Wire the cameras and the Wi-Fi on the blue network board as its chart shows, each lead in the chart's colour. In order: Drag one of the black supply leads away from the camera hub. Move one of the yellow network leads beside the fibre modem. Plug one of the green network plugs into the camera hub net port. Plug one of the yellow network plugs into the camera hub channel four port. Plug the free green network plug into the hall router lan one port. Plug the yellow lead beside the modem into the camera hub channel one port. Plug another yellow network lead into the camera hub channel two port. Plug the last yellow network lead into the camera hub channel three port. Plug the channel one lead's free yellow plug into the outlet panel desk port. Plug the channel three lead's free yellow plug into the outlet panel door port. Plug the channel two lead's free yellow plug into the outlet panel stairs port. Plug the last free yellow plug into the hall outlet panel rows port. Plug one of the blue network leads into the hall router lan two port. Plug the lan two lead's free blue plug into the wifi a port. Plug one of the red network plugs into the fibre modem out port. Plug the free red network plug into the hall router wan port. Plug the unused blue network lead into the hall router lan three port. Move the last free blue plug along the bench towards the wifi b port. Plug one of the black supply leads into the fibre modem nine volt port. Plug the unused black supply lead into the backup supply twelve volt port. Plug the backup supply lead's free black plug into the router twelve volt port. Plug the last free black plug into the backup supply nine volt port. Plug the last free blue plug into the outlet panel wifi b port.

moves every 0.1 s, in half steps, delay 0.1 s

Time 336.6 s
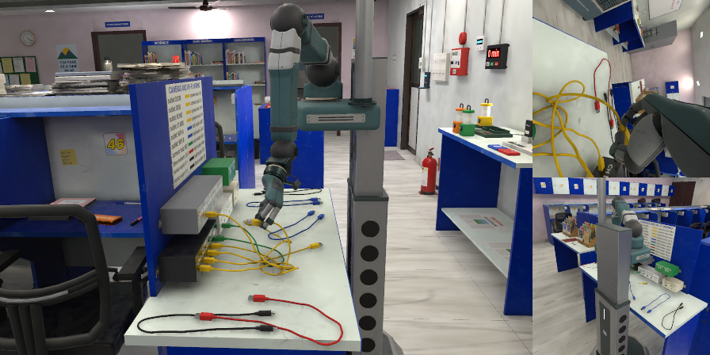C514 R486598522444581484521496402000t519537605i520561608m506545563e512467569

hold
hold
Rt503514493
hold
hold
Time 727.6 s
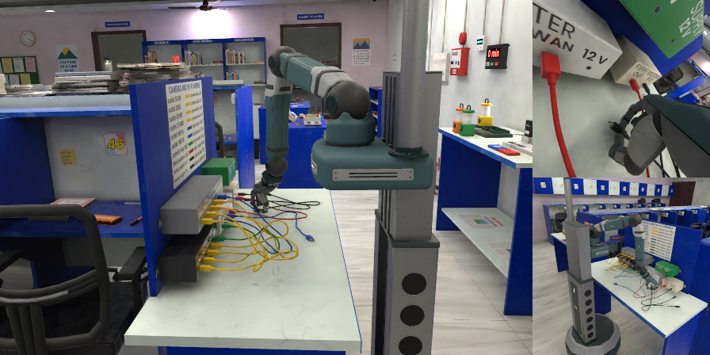C514 R490634649504600503446500584001t518535605i520557608m507545563e513495612

hold
hold
R500502500496510506500t501506497
R502502500493522513500t501504498i500493496
R502502500490538525500t501503499i500494497
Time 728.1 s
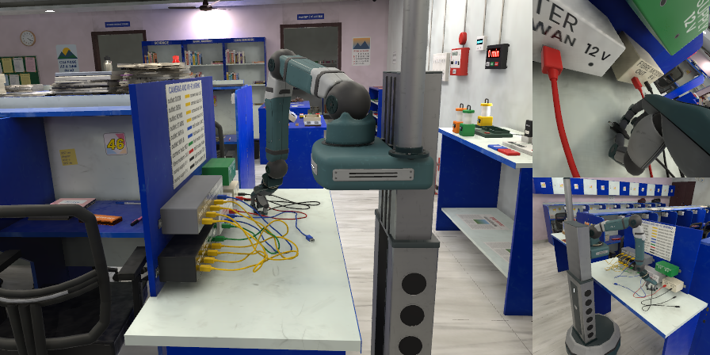C514 R489635649501600502450499587001t518535605i520556608m507545563e513495612

R502502500487552537500t500502500i499495498
R502502498487562547500t500501500i500496498
R504504498490564555500
R504506498496560558500m500500501
R504506498500554558500i500497498m500500502
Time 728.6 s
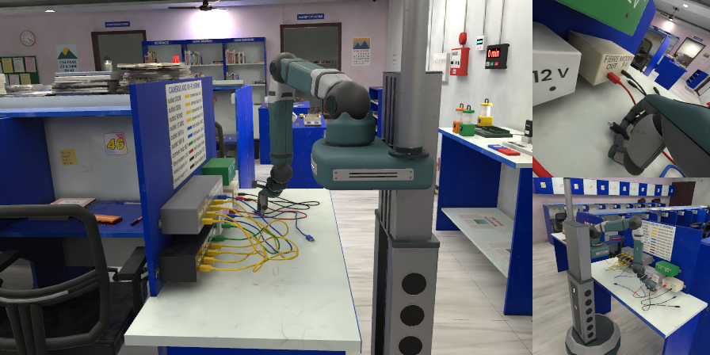C514 R488635648468595499491498600002t518534606i519557608m507545563e514499614

R502506498502540548500t500501500m500500503
R502504498503526534500
R502504500503512518500m500499502
Rt499501499i500498500
hold
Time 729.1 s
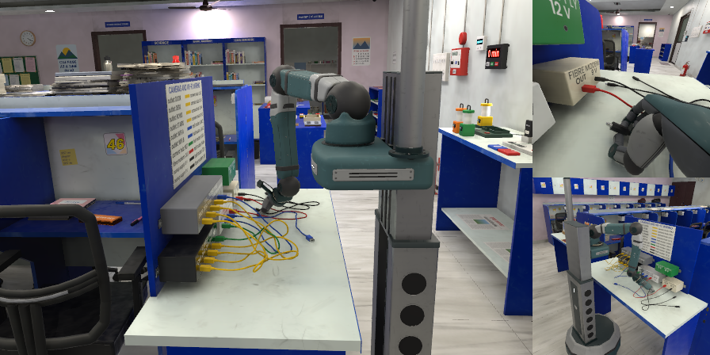C514 R488635648439578515523500597000t519534606i519555607m507544566e514508616

R500502500m500500501
hold
Ri500501500m500500502
Rt499498501i499505501m500501504
Rt499497501i499508500m500500505
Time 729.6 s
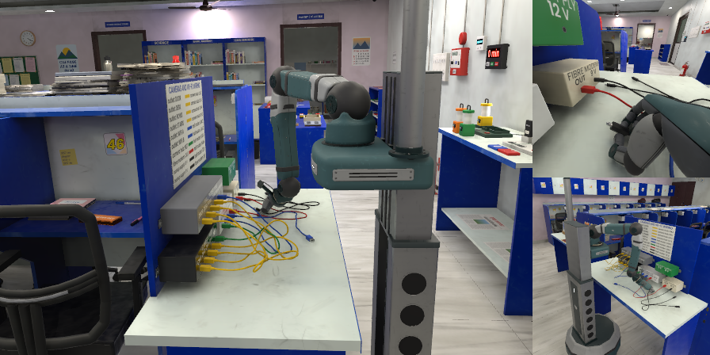C514 R488635649439577515523500597000t518535606i519555607m507544567e514508616

Rm500501505
Rt499497501i499506501m499500503
Rm499500504
Rt499497501
Rm500499504
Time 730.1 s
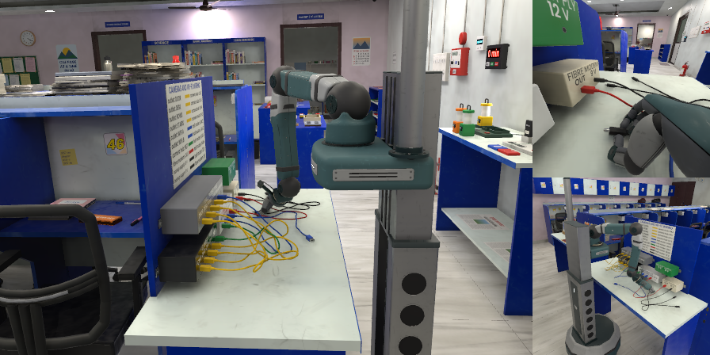C514 R488635649439577515523499597006t518532606i518563607m506544574e514508616

hold
hold
Rt500501500i500499500m500501498
Rt500503499i500497499m500500497
Rt500507497i501494497m500500497
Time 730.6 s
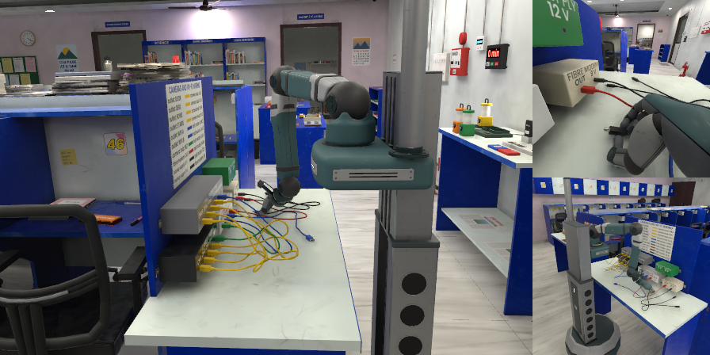C514 R488634649439577515523499597007t518531606i518563608m506543575e514508616

Rt501509496i502492496m500500497
Ri501493497m500500497
R498498500m500500497
R500488500t500503500i500497500m500500497
R500474500t499501500i500498501m500500497
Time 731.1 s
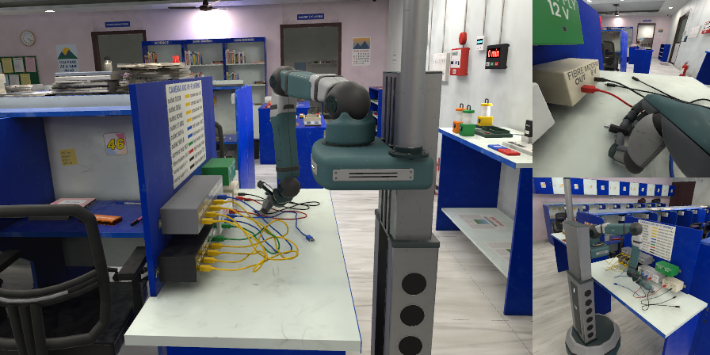C514 R488635648439578515523500597001t518535605i518559606m506543570e514508616

R500458500i500498500m500500497
R500450500t500503499i501497499m500500497
R500458500i501496499m500500497
R500474500
R498488500m500501498
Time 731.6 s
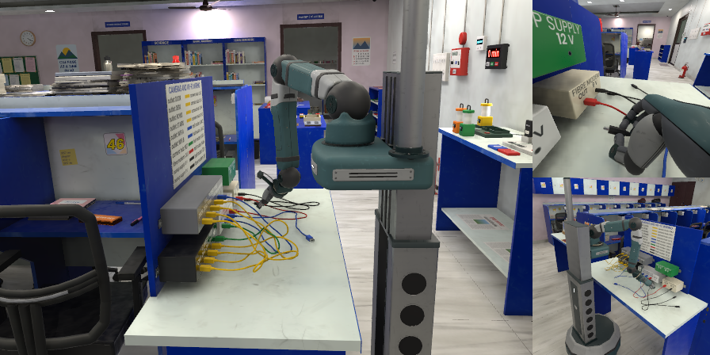C514 R488625648439578515523499597002t518535606i519559607m506543565e515498614

Rt500504498
Rm500501499
hold
R500498500498500498500
R500490502490502497500
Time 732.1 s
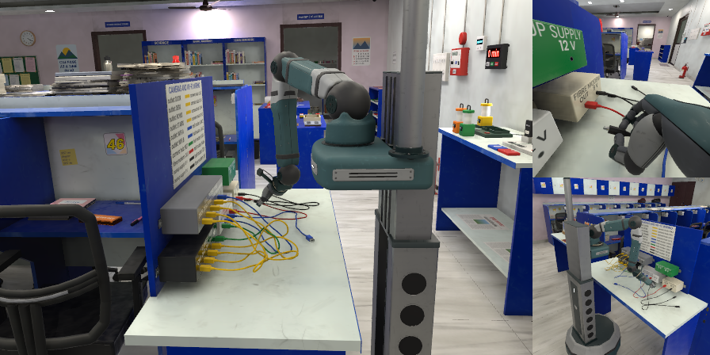C514 R488624648439578515523500597002t518535606i519559608m506544563e515497614

R500478504479502494500
R500464506469504488500t501505498i500496498
R501456510459506483500t501506498i501495498
R503452520450510482500t501507497i501494497
R502452528446510480500t501507497i501493497
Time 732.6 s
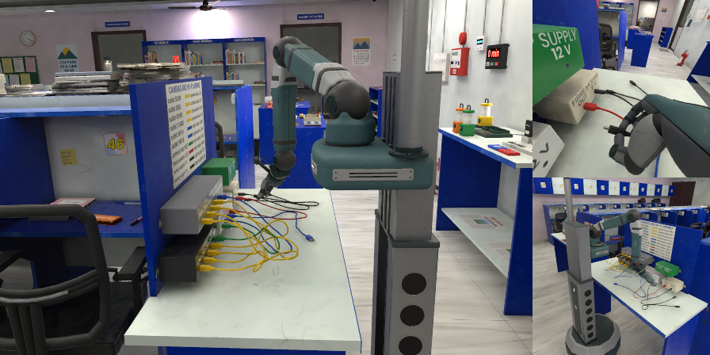C514 R488618649445583499526518595002t518535606i518559608m506544563e518484609

R501454534448510478500t501508496i501492496
R495460535454508481500t501509496
R486472529467504484500
R477486520479500490500i502492496
R477496510490498495500t501508496m500501499
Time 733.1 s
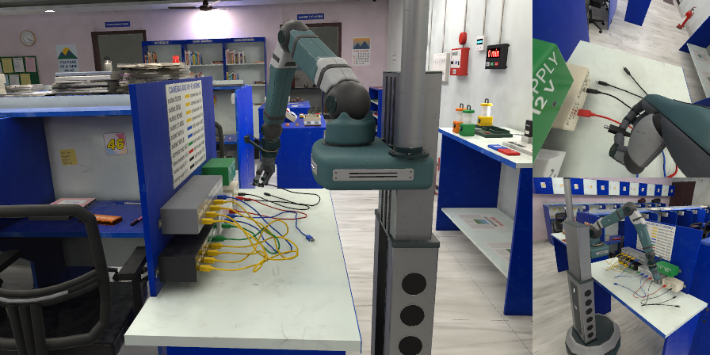C514 R487607656458585467539549578001t518536606i518559608m506544563e521475605

R480502503496496498500t501505498i501495498
Rt500503498i500496498
hold
Rt500504498
hold
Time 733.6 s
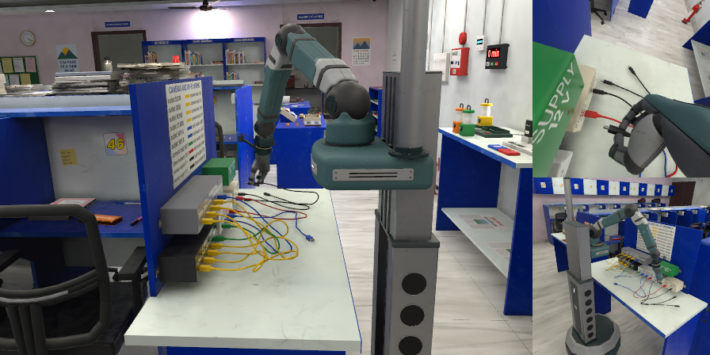C514 R483607656460584464538551577002t518535606i518558608m506545562e519477606

hold
R494494502
R488486505502496500500
R482478507502494500500
R477472508502492500500
R473470510502490500500
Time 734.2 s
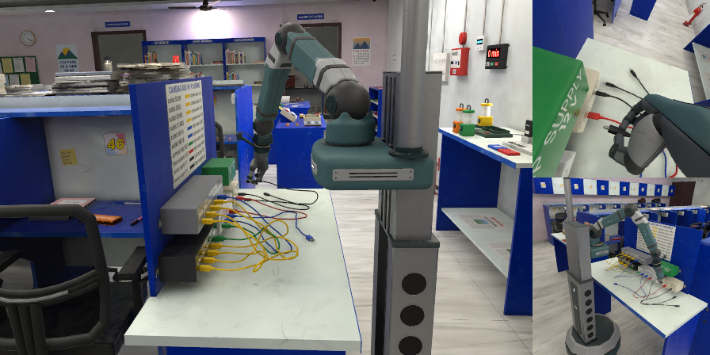C514 R481604657461585464536550578002t518535606i518558608m506545562e519475604

R473470508502490500500
R475472508502492500500
R479476508502494500500
R480486505500496500500
R482494503500496500500
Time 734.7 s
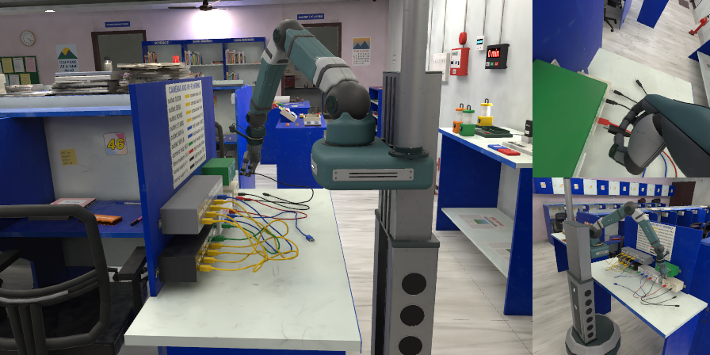C514 R475597660464585463530549582002t518535606i518558608m506545562e517474602

R486500501
R488500501
R490500501500498500500
R492500501
Rt501505498m500500501
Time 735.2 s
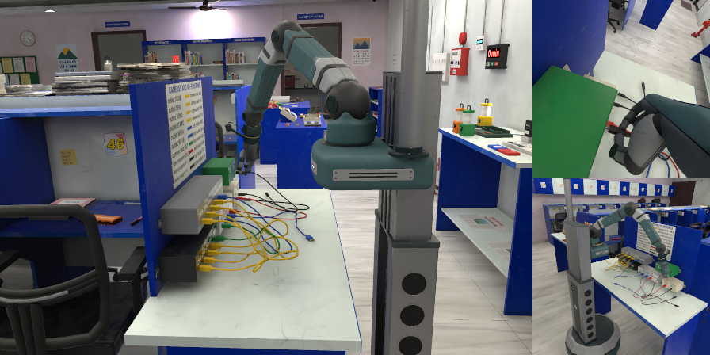C514 R472597660465585462529549582002t517535606i518559608m506545562e516475602

R498500500t502506498i501495498
Rt502507497i501494497
Rt502508497i501493497
Rt502508496i501492496
Rt502509496
Rt502511494i502490494
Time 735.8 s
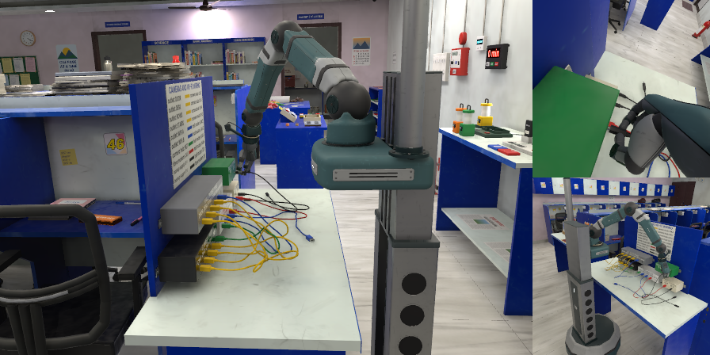C514 R471597660465585462529549582001t517536606i518558608m506545563e516475602

Rt503517490i503484490m500499500
R496500502t504519488i504483489
R494498502t504519488
R490498503500498500500
R488500503
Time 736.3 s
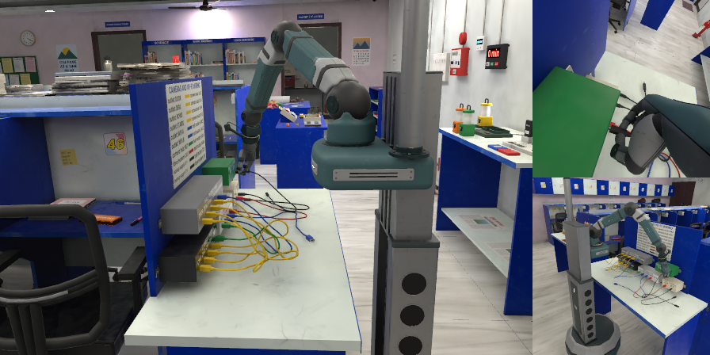C514 R471597660465585461529549582000t516537606i519558607m506545563e516475602

R486500503
R484500503500498500500
R482500503
R484500503
R484500503
